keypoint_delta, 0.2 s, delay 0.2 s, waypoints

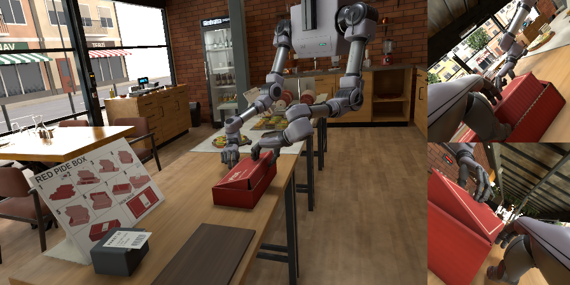R 39 505 1305, -3 83 -56, -25 -54 -80, 45, tips 15 17 124, 23 76 125, 5 77 125, -11 40 66, -27 37 59. L 157 436 1194, -35 92 17, 69 37 -61, 48, tips 15 -16 124, 24 -80 125, 5 -78 125, -13 -73 122, -34 -73 110. Base. Camera 1339, -3 27 96, 99 11 0

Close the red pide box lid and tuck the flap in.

R501500501501502504498497497t500500500i500500500r500500499l500500500 L491501505532503483520516491t500503500i500498500m500498500r500497500l499497500 B500500500
